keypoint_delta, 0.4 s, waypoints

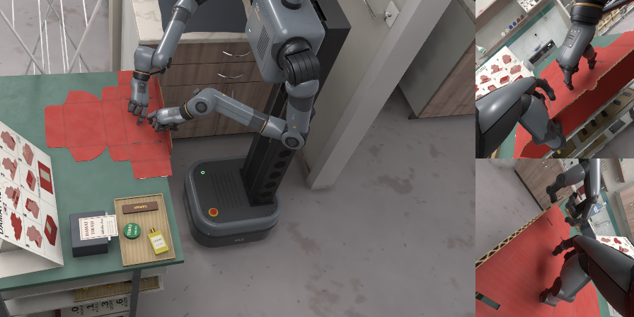R -91 1560 1314, -30 95 -11, 24 -4 -97, 52, tips 16 1 123, 28 95 124, 6 44 75, -13 40 66. L 16 1524 1224, -16 99 0, 98 16 11, 29, tips 17 -15 108, 27 -77 109, 6 -44 75, -13 -40 67. Base. Camera 1580, 16 79 59, 98 -20 0

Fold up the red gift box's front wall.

R500513501503501496501502505t504503501i500498501m500500500r500500500 L460495484498499499509502490t500498499i500500500m500500500r500500501
